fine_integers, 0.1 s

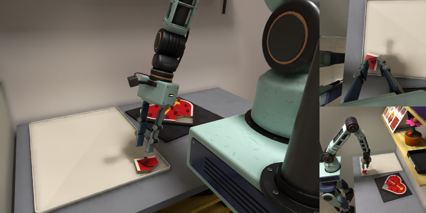R 339 137 863, -9 30 -95, 95 31 1, 32. Base. Camera -178 370 1227, 80 -43 -41, -47 -88 2
33893,13657,86296,-16829,-23359,-2821,3246,0,0,0

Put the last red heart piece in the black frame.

33582,14001,85654,-16831,-23311,-2853,3246,0,2,0
